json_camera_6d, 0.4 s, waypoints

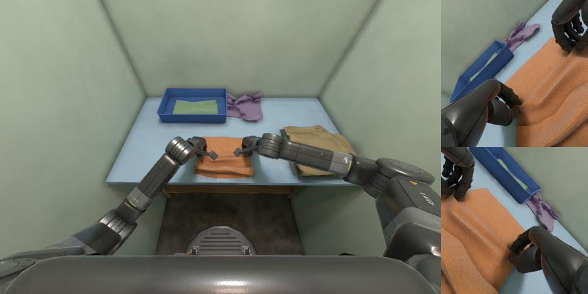R 121 34 683, 0 59 81, -23 -78 58, 1, tips 16 43 122, 21 60 125, 4 59 125, -13 54 122, -27 56 109. L -86 35 680, 2 55 84, -21 82 -53, 0, tips 14 -44 122, 24 -55 125, 4 -56 124, -13 -50 121, -27 -52 109. Base. Head 0 52. Camera 592, 0 -59 -80
{"right": {"position": [0.121, 0.034, 0.683], "rotation": [-0.974, 0.179, -0.137, -0.226, -0.785, 0.577], "gripper": 0.001, "thumb": [0.016, 0.043, 0.122], "index": [0.021, 0.060, 0.125], "middle": [0.004, 0.059, 0.125], "ring": [-0.013, 0.054, 0.122], "little": [-0.027, 0.056, 0.109]}, "left": {"position": [-0.086, 0.035, 0.680], "rotation": [0.978, 0.165, -0.126, -0.208, 0.822, -0.531], "gripper": 0.000, "thumb": [0.014, -0.044, 0.122], "index": [0.024, -0.055, 0.125], "middle": [0.004, -0.056, 0.124], "ring": [-0.013, -0.050, 0.121], "little": [-0.027, -0.052, 0.109]}, "base": [0.000, 0.000, 0.000], "head": [0.000, 0.906]}

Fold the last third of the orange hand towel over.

{"right": {"position": [0.120, -0.003, 0.633], "rotation": [-0.974, 0.180, -0.137, -0.224, -0.849, 0.478], "gripper": 0.000, "thumb": [0.019, 0.069, 0.109], "index": [0.020, 0.041, 0.118], "middle": [0.004, 0.050, 0.121], "ring": [-0.013, 0.054, 0.121], "little": [-0.027, 0.055, 0.109]}, "left": {"position": [-0.089, -0.003, 0.632], "rotation": [0.978, 0.170, -0.120, -0.207, 0.860, -0.466], "gripper": 0.000, "thumb": [0.019, -0.070, 0.108], "index": [0.020, -0.038, 0.117], "middle": [0.004, -0.048, 0.121], "ring": [-0.013, -0.051, 0.121], "little": [-0.027, -0.052, 0.109]}, "base": [0.000, 0.000, 0.000], "head": [-0.001, 0.906]}
